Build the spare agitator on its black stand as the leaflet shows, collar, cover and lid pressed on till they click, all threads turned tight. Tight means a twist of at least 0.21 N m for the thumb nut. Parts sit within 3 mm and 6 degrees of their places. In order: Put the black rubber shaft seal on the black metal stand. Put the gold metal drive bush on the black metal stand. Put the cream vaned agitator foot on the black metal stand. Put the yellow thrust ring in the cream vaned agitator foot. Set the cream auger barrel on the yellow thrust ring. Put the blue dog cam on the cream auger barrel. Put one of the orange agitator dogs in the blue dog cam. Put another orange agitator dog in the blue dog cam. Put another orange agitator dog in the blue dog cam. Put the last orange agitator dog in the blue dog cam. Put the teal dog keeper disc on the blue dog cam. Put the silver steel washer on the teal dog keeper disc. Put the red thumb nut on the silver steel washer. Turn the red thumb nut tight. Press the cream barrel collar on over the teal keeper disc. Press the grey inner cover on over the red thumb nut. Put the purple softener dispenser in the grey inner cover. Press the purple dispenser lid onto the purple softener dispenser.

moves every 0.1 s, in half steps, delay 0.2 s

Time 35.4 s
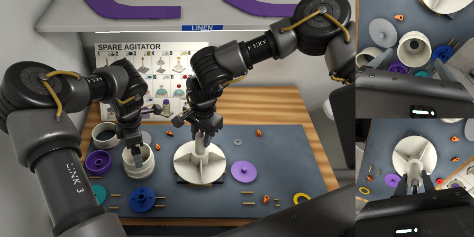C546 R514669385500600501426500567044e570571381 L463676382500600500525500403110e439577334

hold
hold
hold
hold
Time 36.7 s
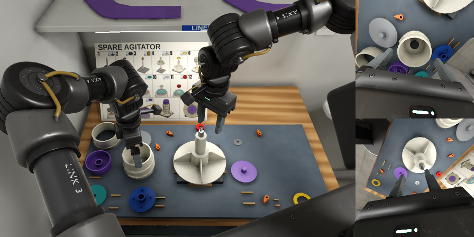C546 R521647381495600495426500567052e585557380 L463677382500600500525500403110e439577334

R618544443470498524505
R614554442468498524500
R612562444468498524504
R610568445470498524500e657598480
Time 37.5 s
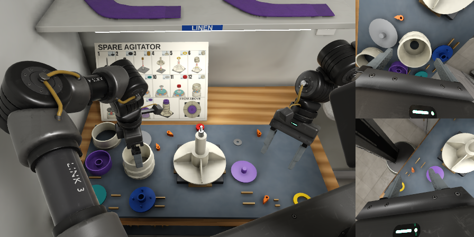C546 R569664358463582457425500566070e658588381 L463676383500600500525500403110e439577334

R575590465480500516500
R559586474485500511500
R541578482492500507500
R522562490497498504500e505542495
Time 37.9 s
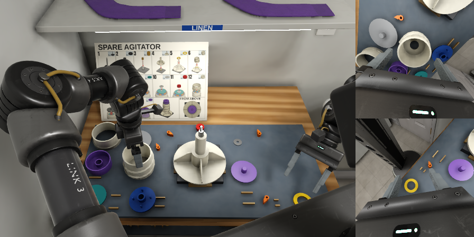C546 R585682350453569446424500565073e673603372 L463676382500600500525500403110e439577334

R509546496e498530500
R502524498500500500500
R500510500
R500502500
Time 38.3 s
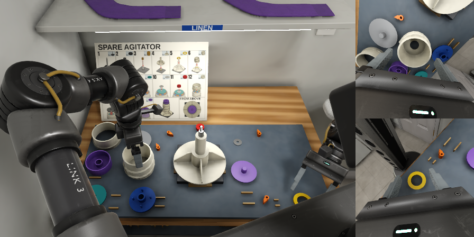C546 R590693348452567443424499565073e673609371 L463676383500600500525500403110e439577334

hold
hold
R498512500
R498522498500500498500
R498528498
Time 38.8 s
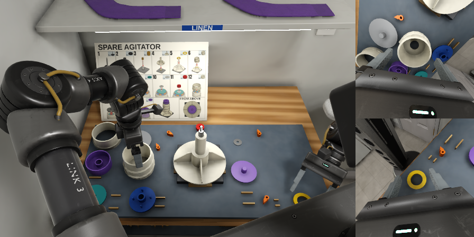C546 R590694348452567444424500565073e673609371 L463677382500600500525500403110e439577334

R498522500
hold
R500504500500502500500
hold
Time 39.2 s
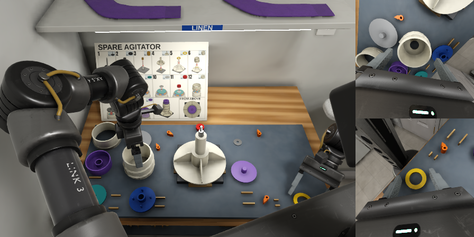C546 R589699348452567444424500565073e671612373 L463677383500600500525500403110e439577334

R500502500500500500471
R500502500
hold
hold
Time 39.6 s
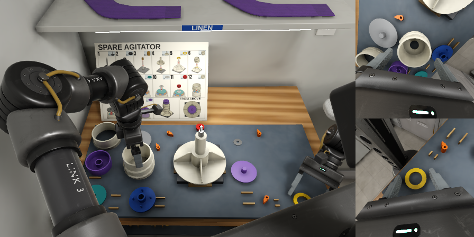C546 R589699348452567444424500565073e671612372 L463676382500600500525500403110e439577334

hold
hold
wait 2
R500484500
R498462502
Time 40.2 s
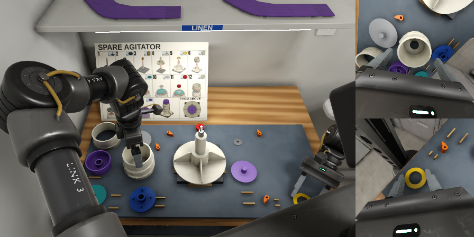C546 R589699348452567444424500565053e671612372 L463677382500600500525500403110e439577334

R482436506500504500500
R465420513500506500500
R444416525500512500500
R428420534500516500500e479466522
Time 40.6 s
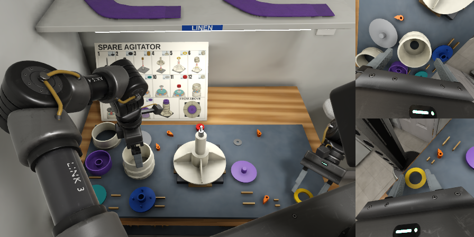C546 R587690349451567445425500566053e673609371 L463676383500600500525500403110e439577334

R416426538498520500500e469468530
R412432539500520502500e461474529
R412436541500524502500e462478527
R409436542500526502500
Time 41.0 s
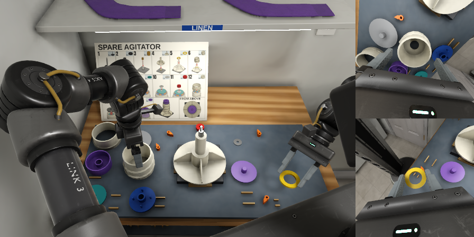C546 R573674356446568450433501574053e669603375 L463677383500600500525500403110e439577334

R409438544500526500500
R407442544500526500500
R407444544500528500500
R405446545502528502500
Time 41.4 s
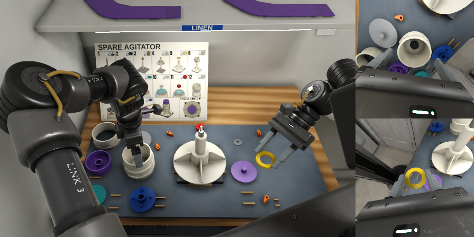C546 R555662364438568460446501584053e660598381 L463676382500600500525500403110e439577334

R405446545502526502500
R405450545502522502500e425468527
R403454545500520500500e421464526
R402462547500520500500
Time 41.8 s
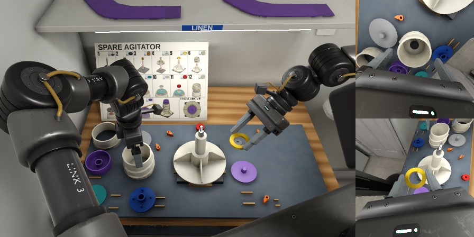C546 R534650374431567473464500593053e644591388 L463676382500600500525500403110e439577334

R407482544500516500500
R418506540502510500500
R448538524
R480560510
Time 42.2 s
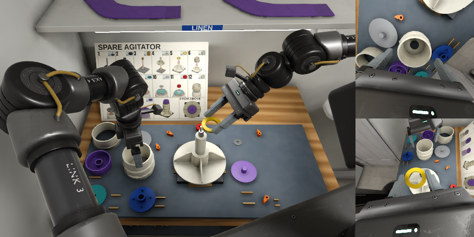C546 R517645382429567480474501596053e631588392 L463677382500600500525500403110e439577334

R500562502
R504546499
R502524498
hold
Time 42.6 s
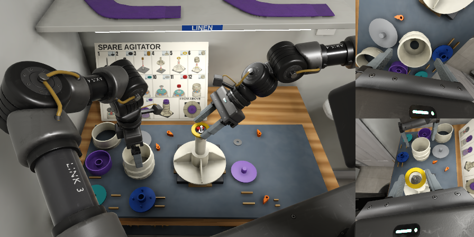C546 R512656385428567481475500597053e623594394 L463677383500600500525500403110e439577334

hold
hold
hold
hold
hold
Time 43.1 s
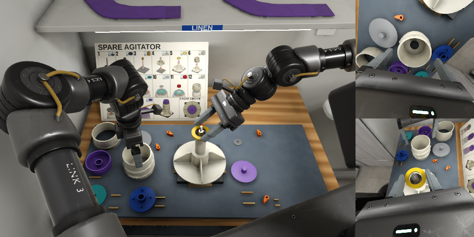C546 R512658384428567481475500597053e623596394 L463677382500600500525500403110e439577334

hold
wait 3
R502506500
R502510500
R500512500
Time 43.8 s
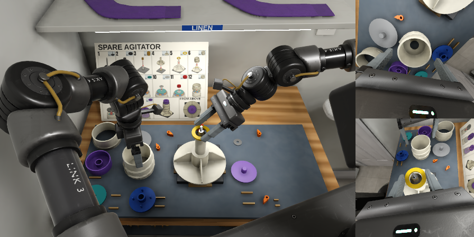C546 R512658384428567481474500597053e623596394 L463677382500600500525500403110e439577334

R500510500
R500512498
R500518498
R500528500e498516502
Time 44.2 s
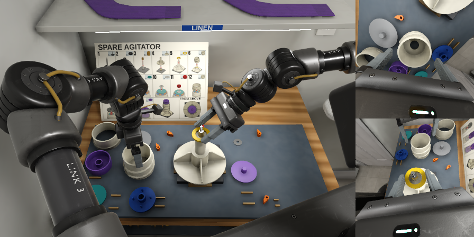C546 R512660384428567481474500597053e623598394 L463677382500600500525500403110e439577334

R500540500e497520504
R500546500e495528503
R500548500e493530503
R500548500e494532501
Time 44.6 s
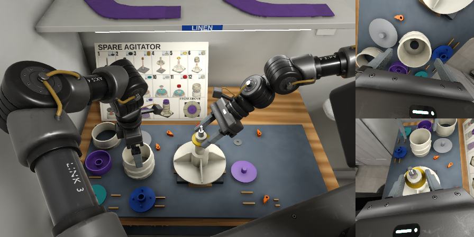C546 R512667384428567481475500597053e622602395 L463677382500600500525500403110e439577334

R500546500500502500500e496532499
R500542500e496528499
R500534500
R502522500
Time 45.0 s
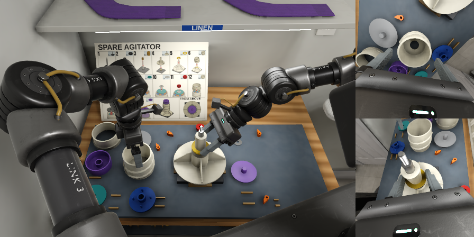C546 R512676384428567482475500597053e621607395 L463676382500600500525500403110e439577334

hold
hold
hold
hold
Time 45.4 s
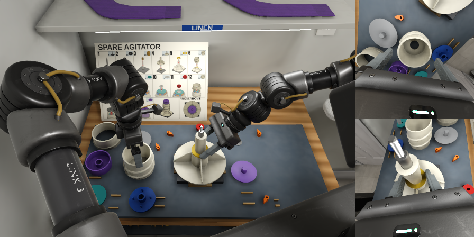C546 R512679385428567482475500597053e621610395 L463676382500600500525500403110e439577334

R500502498500500500513
hold
hold
R500500500
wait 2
